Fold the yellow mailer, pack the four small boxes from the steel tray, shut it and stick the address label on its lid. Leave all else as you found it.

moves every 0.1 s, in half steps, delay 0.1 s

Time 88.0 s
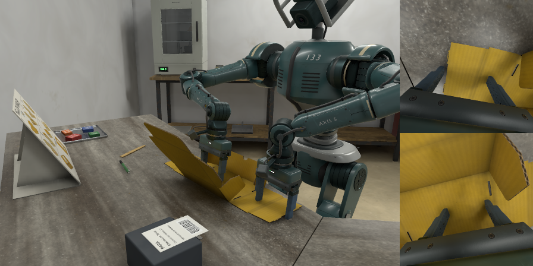C517 R507617500488599491440500580079e490550575 L548618447496600505440493580094e614531421

L492496506513502509500
L492486506521500517500
L496480502528500518500
L496476502532500521500
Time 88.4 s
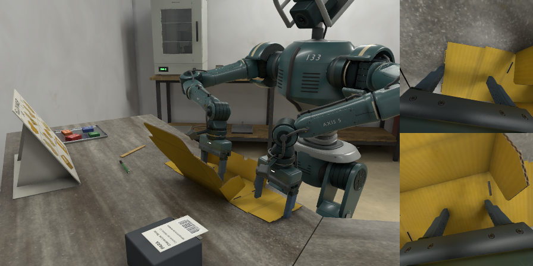C517 R507617500488599492440500580079e490550575 L547616448490599513441484579094e618532420

L496476502531500523500
L495474504531500523500
L494474507532502522500
L493476508532502522500
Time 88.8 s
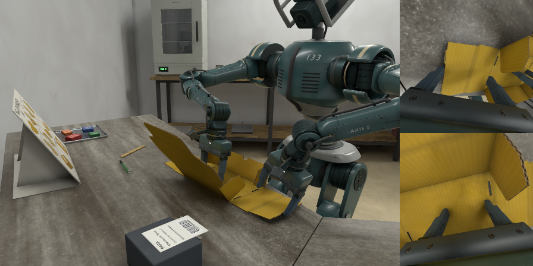C517 R507617500488599492440500580079e490550575 L547611448474591534446458572095e631536420

L489480514532500522500
L487484515532500522500
L487488515533502524500
L485492516531500523503
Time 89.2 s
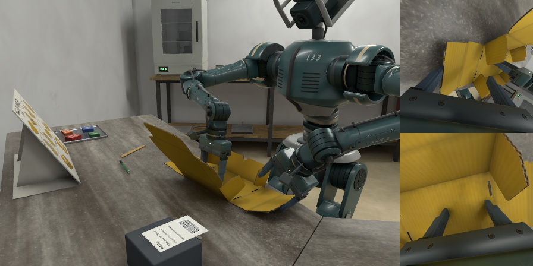C517 R507617500488599491440500580079e490550575 L546606450461576553455434560094e638540420

L482496519530500521500e501524502
L480498523530500521500
L475496527530500521503
L474492530530500521500
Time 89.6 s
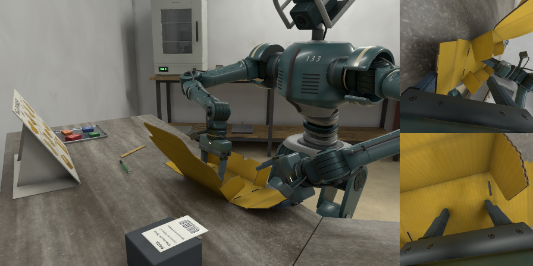C517 R507617500488599491440500580079e490551575 L543604454450554567468416544097e640546421

L482496519519500513500e496534506
L494500505
hold
hold
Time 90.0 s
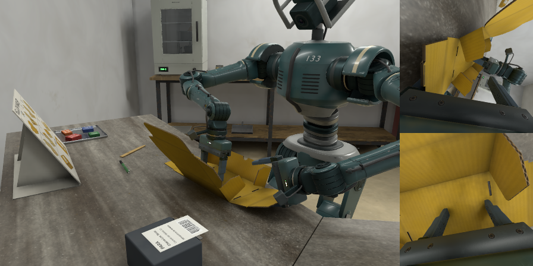C517 R507617500488599492440500580079e490551575 L540603458445539574477408531100e639552422

L494486505512500508500
L488468512523502516500e503530507
L484460518527502520500e502538510
L480458523527500520500e501542513
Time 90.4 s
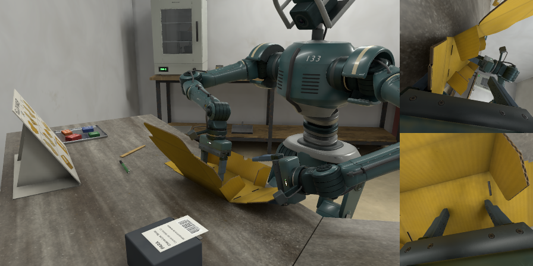C517 R507617500488599491440500580079e490551575 L539600459443530577482405524100e639555423

L472464535525500517500e492548515
L467474542522500514500e483550517
L476488529513500509500e486536513
L490496511506500504500
